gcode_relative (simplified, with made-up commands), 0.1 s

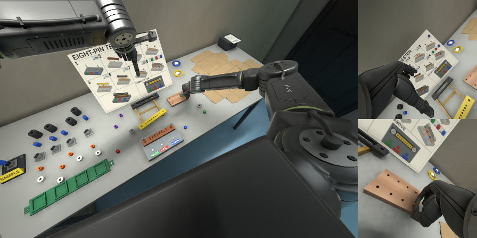R 580 -278 825, 0 0 -100, 100 -5 0, 0, tips 15 30 90, 16 44 91, 6 36 61, -8 34 54, -18 33 49. L 567 -47 1120, 0 0 -100, -100 0 0, 81, tips 13 10 103, 18 -89 104, 3 -90 105, -11 -90 102, -24 -88 86. Base. Camera 117 -29 1434, 47 -21 -86, -40 -92 0

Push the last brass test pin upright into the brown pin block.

T1 G91 G1 X-0.2 Y0.8 Z6.9
T1 M100 (thumb) 0.0 1.4 0.0
T1 M100 (middle) 0.0 0.1 -1.0
